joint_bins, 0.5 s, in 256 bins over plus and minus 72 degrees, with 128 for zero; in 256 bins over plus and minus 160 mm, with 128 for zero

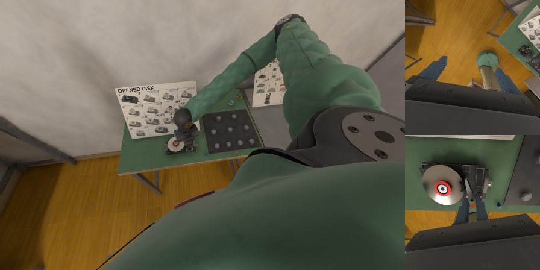R joints 84 47 -123 131 -120 65 99, 486 -170 77, 0 0 -100, -14 -99 0, 16. L joints 160 78 -133 118 113 -106 38, 548 499 642, 0 0 -100, 0 -100 0, 110. Torso joints 870. Base. Head -32 58. Camera 120 -33 770, 45 -28 -85, -52 -85 1

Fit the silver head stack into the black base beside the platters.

128 128 128 128 128 128 128 0 128 128 128 128 128 128 128 255 128 128 128 128 128 128
